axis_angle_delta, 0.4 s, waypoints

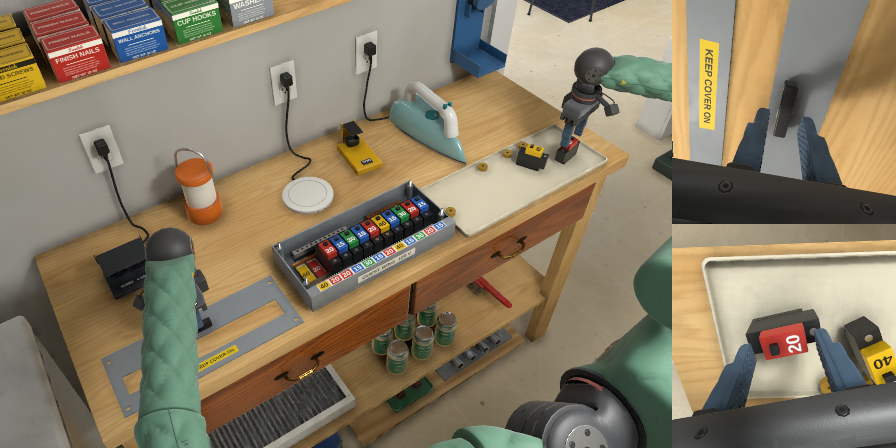R 637 -477 81, 0 0 -100, -16 99 0, 56. L 713 587 54, 0 0 -100, 100 -4 0, 28. Base. Camera -66 719 1066, 59 -37 -72, -56 -83 -3

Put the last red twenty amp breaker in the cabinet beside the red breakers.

right position: 0.0 0.1 -1.8; rotation: -0.26 0.97 -0.01 0.1; gripper: 3.2
left position: 0.0 0.0 0.0
base: 0.0 0.0 0.0
